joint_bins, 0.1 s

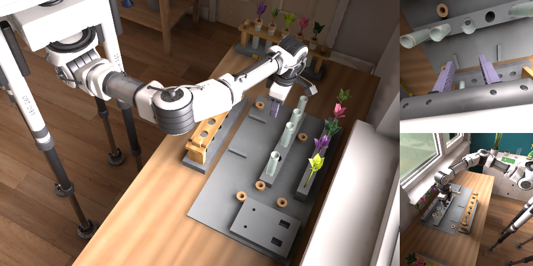R joints -8 102 -93 86 102 -88 68, 595 445 949, 0 0 -100, 43 -90 0, 48. Torso joints 623. Base. Camera 1083 -234 1880, -47 37 -80, 60 80 1

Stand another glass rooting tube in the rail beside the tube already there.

126 128 127 116 128 127 119 112 127 128 128 128
